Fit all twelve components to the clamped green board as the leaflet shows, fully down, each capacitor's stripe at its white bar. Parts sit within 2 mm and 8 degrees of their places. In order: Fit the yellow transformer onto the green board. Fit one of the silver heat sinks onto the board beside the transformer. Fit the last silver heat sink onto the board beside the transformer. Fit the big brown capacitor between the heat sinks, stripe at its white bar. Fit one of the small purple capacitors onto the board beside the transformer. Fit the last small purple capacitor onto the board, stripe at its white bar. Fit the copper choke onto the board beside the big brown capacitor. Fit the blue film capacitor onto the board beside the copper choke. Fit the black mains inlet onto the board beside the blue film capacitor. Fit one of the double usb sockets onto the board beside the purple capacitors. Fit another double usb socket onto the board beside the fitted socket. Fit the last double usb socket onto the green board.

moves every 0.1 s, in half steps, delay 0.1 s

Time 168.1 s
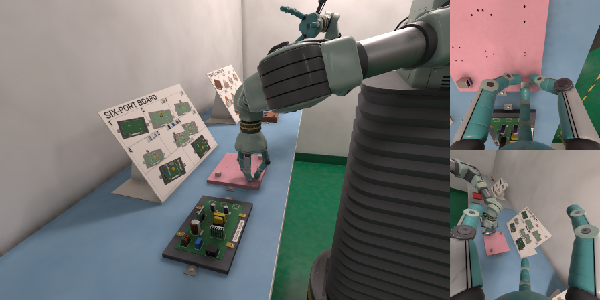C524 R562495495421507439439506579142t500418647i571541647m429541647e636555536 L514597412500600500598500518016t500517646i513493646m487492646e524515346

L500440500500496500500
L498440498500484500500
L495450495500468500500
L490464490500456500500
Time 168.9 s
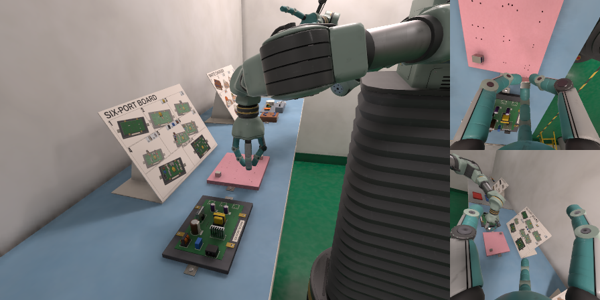C524 R562495495421507439439506579142t500418647i571541647m429541647e636555536 L511585410500600500590500543016t500517646i513493646m487492646e524509343

L457498461500446500500
L453498460500446500500
L451498459500446500500
L452498457500446502500
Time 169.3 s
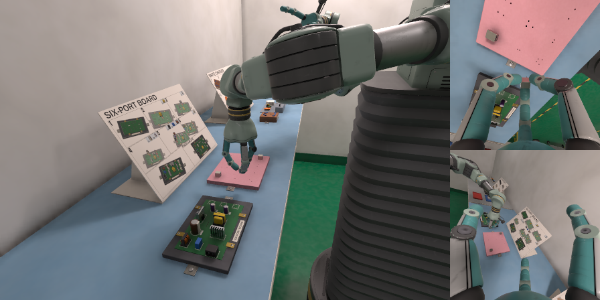C524 R562495495421507439439506579142t500418647i571541647m429541647e636555536 L505585405500600500574500567016t500517646i513493646m487492646e526510339

L454498458500446502500
L454498458500446502500
L452498457500446500500
L452498457500448500500
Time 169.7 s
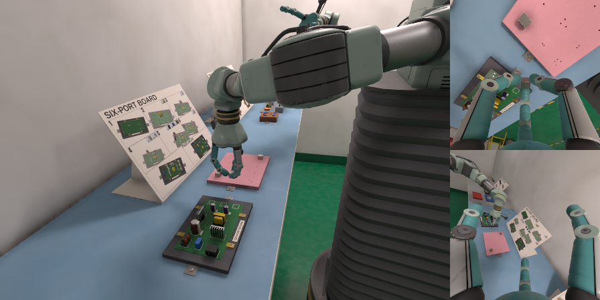C524 R562495495421507439439506579142t500418647i571541647m429541647e636555536 L497585398500600500552500585016t500517646i513493646m487492646e527511336

L454498458500448500500
L455498460500448500500
L459498463500446502500
L464500466500446502500
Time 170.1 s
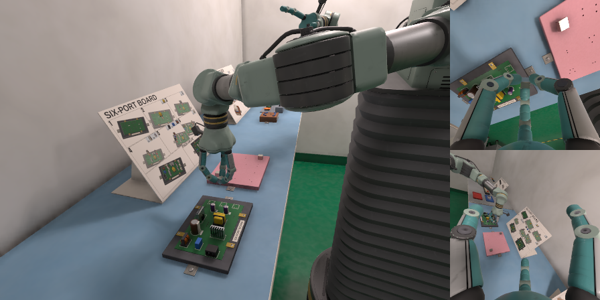C524 R562495495421507439439506579142t500418647i571541647m429541647e636555536 L489585392500600500527500596016t500517646i513493646m487492646e528511334

L471504474500446502500
L480512480500446500500
L486522487500448500500
L493530493500462500500
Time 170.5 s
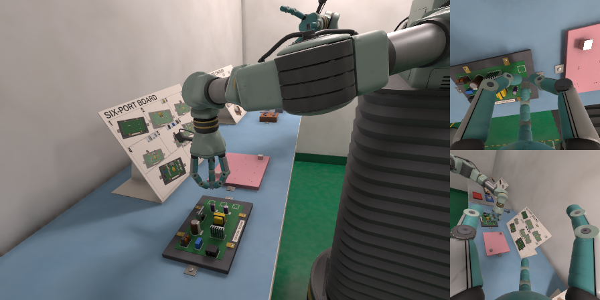C524 R562495495421507439439506579142t500418647i571541647m429541647e636555536 L484586388500600500499500600016t500517646i513493646m487492646e528512334

L498532498
L502524498
hold
hold
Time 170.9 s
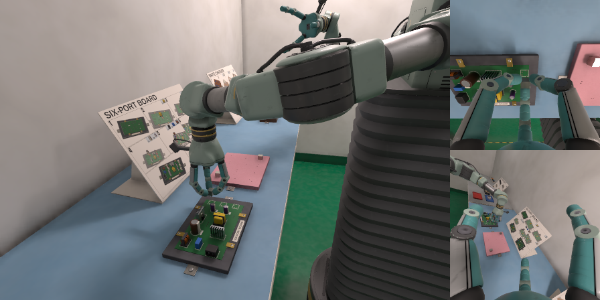C524 R562495495421507439439506579142t500418647i571541647m429541647e636555536 L483591387500600500482500598016t500517646i513493646m487492646e528516334

hold
Lt500495498m505503498
hold
L502500500
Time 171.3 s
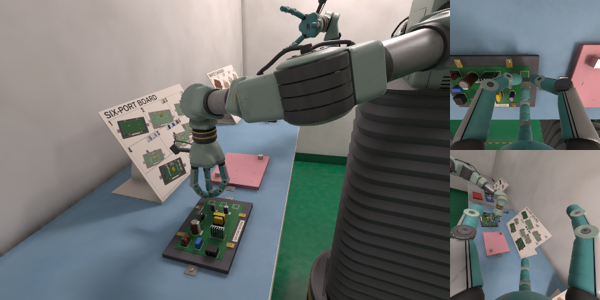C524 R562495495421507439439506579142t500418647i571541647m429541647e636555536 L483592387500600500482500598016t500517646i513493646m487492646e528516334

L498510500500498500500
L498520500
L498522500
L502520498
